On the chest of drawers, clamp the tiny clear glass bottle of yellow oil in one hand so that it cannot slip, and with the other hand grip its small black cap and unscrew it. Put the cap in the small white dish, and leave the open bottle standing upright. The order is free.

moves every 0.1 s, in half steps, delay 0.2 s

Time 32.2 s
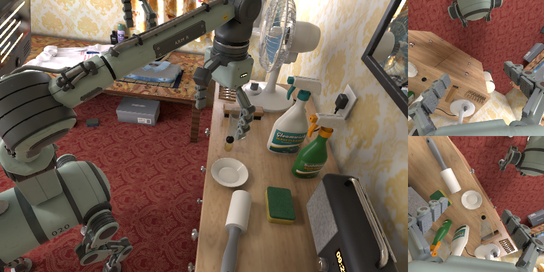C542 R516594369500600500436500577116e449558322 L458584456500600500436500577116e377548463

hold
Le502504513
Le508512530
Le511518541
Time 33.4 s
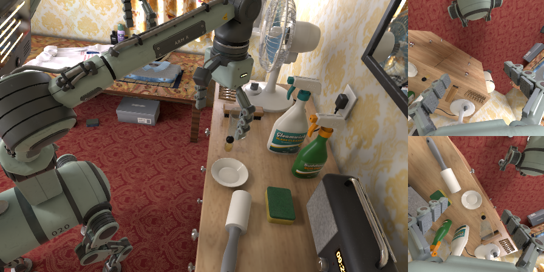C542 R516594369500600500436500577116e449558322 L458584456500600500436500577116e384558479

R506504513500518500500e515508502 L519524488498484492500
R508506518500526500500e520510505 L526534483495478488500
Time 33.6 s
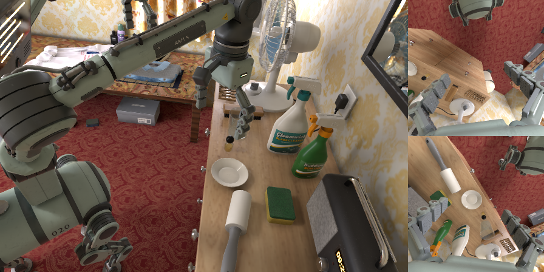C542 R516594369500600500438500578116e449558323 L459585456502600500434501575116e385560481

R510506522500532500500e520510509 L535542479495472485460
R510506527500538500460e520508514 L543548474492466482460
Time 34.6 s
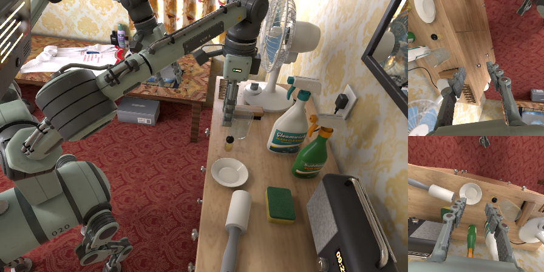C542 R523599385500600500514500599046e460561332 L483613440540591493409541510051e385563486

R515518534501552498500e520510521 L549544466468460475500
R513518533501552498500e519512520 L546540464467462477500
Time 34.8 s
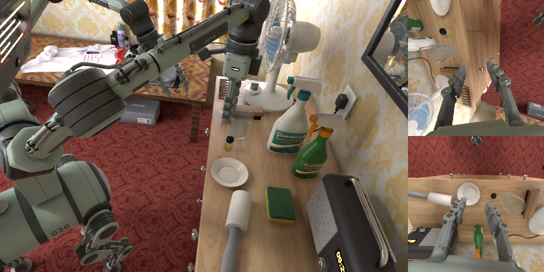C542 R525601389500600499533501594046e463562335 L489618436549587491413548491051e385563485

R513520530500552500500e519512520 L543538465466462478500
R513522530500552500500e519512520 L542536467465464477500
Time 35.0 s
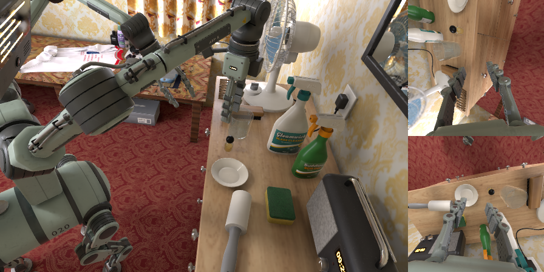C542 R527603393500600499552500585046e465563337 L494623432558581489421554472051e386562483

R513524530501550498500e519514515 L539532469464468479500
R513524526501546498500 L536528470465470480500
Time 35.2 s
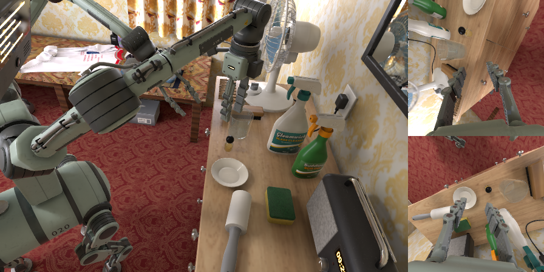C542 R528605396500600499568501573046e467564340 L499628428566574488430555453051e388561479

R509526524502546501500e513508514 L529524473469474482500
R509528521502550501500e515514511 L515514486480486491500
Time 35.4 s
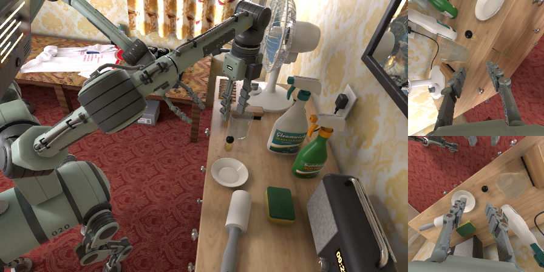C542 R530608400500600499581500559046e469565342 L503631424573567486441552438051e389558472

R509524517501540498500e510512506
R505512512501518498500
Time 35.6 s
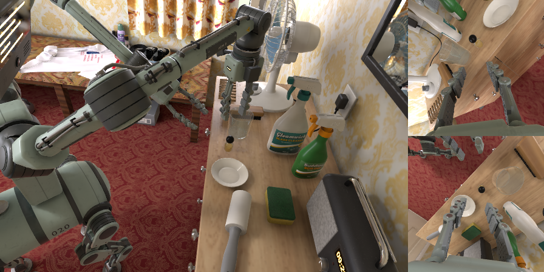C542 R531611402499600500590501543046e471566344 L506634421578561486449548428051e389554456

hold
hold
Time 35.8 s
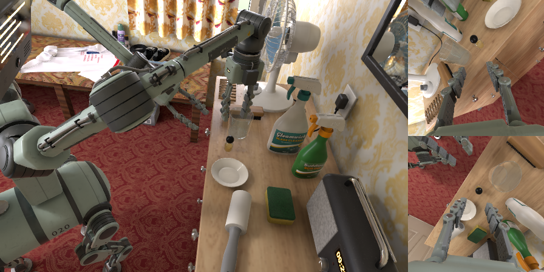C542 R532613404500600500595500531046e472568345 L506634422578561485450546427051e389553453

hold
hold
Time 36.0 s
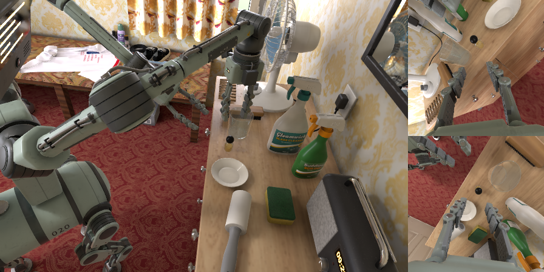C542 R532613404500600500595500530046e472568345 L506634422578561485450547427051e389553453

Le505506524
Le511518557
Le515528575
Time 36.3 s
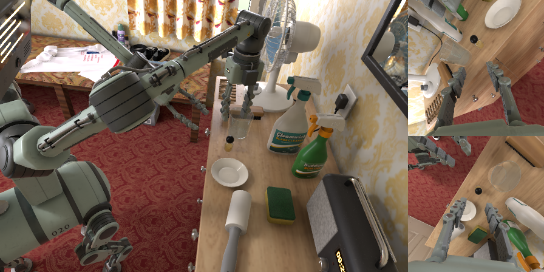C542 R532613404500600500595500531046e472568345 L506634422578561485450547427051e389553453

L500500500e517538579
Le518546577
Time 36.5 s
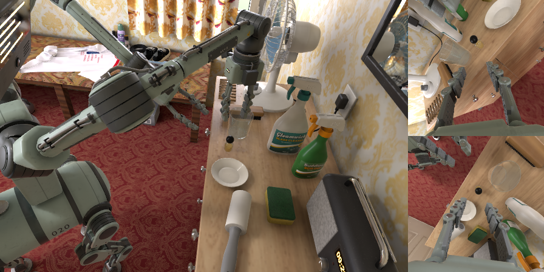C542 R532613404500600500595500531046e472568345 L506634422578561486450547427051e390555459

Le519554575
Le522558570
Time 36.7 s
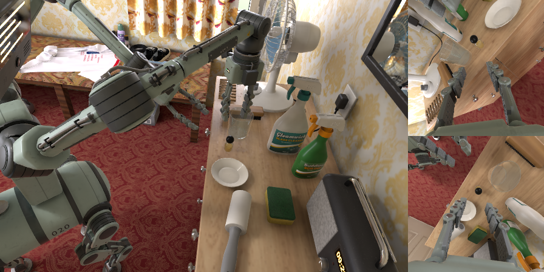C542 R532613404500600500595500531046e472568345 L506634422578561486450547427051e392559468

Le521564563
Le522570559
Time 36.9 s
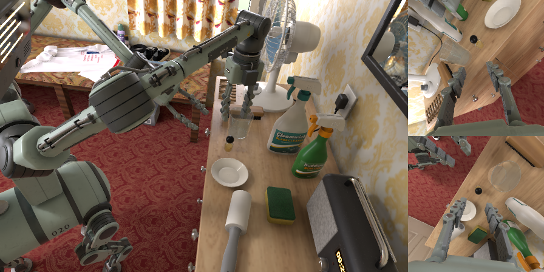C542 R532613404500600500595500531046e472568345 L506634422578561486450547427051e394565476

Le523576552
Le522578545
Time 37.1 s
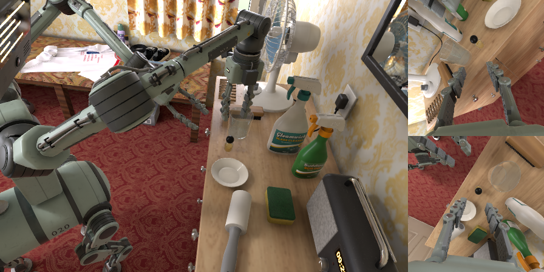C542 R532613404500600500595500531046e472567345 L506634422578561486450547427051e397572483

Le523582536
Le523584529
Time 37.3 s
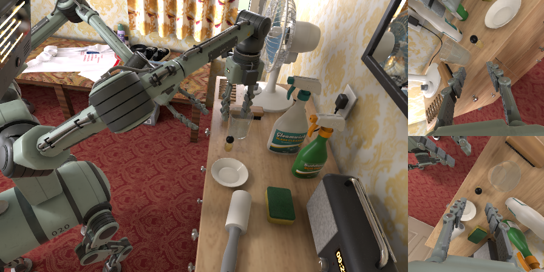C542 R532613404500600500595500531046e472567345 L506634422578561486450547427051e399580489

Le522586522
Le520582514
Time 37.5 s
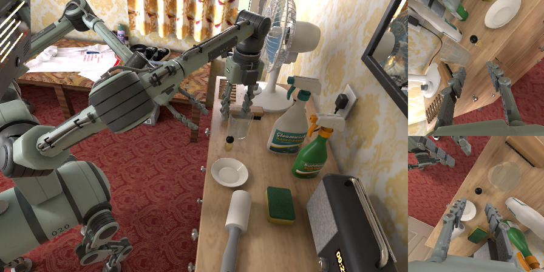C542 R532613404500600500595500531046e472567344 L506634422578561486450547427051e402589493

R499504502499506502500 L504504498495498497500e514566508
R501506503499512502500 L508506493487496495500
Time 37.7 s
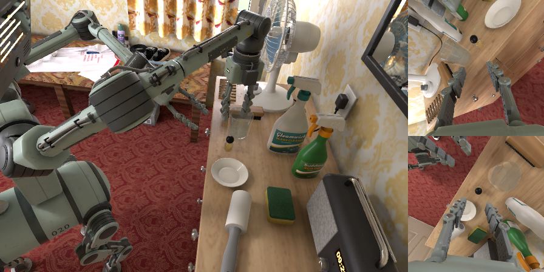C542 R532613404500600500595500531046e472567344 L506634422578561485450546427051e404599496

R501512505500518500500e506506501 L514510487477496492500
R503516506500524500500e512514495 L518514485471494490500
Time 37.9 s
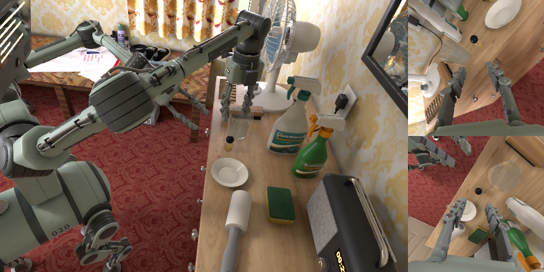C542 R531613404500600500596500529046e472568345 L506634422578560485451546426051e406606497

R503518506500526500500e511512497 L518516485468494491500
R503518506500526500500 L516514484469494489500
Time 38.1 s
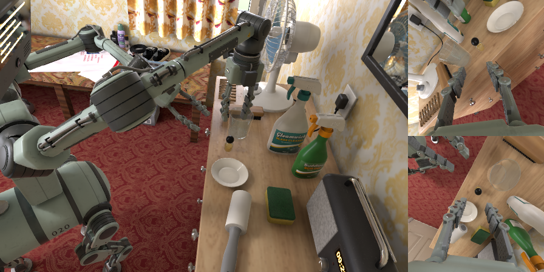C542 R532614405500600500597500523046e473568345 L508635420580557481453541421051e406611498

R501518505500528500500 L516514484469494489500
R501518505500528500500 L519514483468494491500
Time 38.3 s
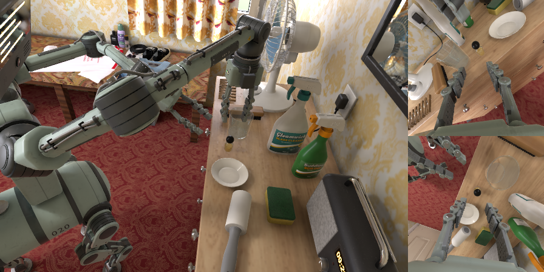C542 R532617405500600500599500512046e474570345 L510637418583551477456532416051e407616498

R501518503500526500500 L521514484468494491500
R501518503500526500500 L518514485469494489500
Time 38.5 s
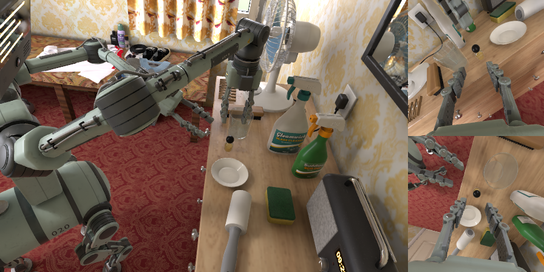C542 R532619406500600500600500501046e474570345 L512638417585545473460523412051e407623499

R501514503500522500500 L514512487474496490500
R500512500500516500500 L512510491479496493500
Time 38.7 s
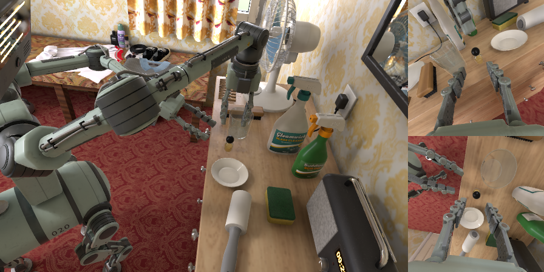C542 R532621406500600500600500491046e474570345 L514640415587539470462513408051e407631498

R500506500501510498500 L507506495489496496500
hold
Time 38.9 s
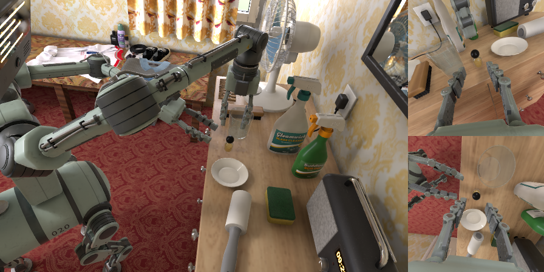C542 R533622407499600500598501482046e474570346 L516641413589532468464505407051e407638496

hold
hold
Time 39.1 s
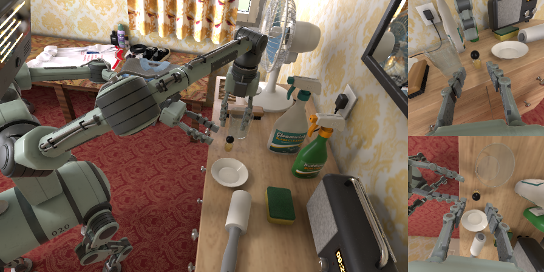C542 R533623407500600500598500478046e474570345 L517642413590529468466501406051e407642495

R500504500500500500494 L504504498500502500494
R500508500 L512508495
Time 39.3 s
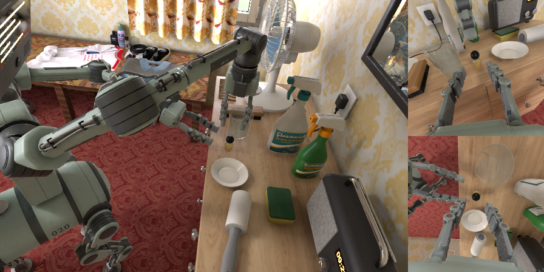C542 R533623407500600500597500478046e474570345 L517642413590529468466501406051e407643495

R500512500499502502500 L521514491
R500516500 L526516487499500502500
